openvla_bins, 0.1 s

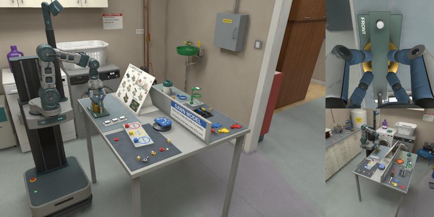R -474 -64 1673, -3 90 44, 97 12 -19, 45, tips 0 -32 157, 32 0 157, 0 32 156, -31 0 157. Base. Camera 1667, 3 -90 -44

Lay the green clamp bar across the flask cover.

128 128 128 128 128 128 48 128 128 128 128 128 128 128 128 128 128 128 128 128 128 128
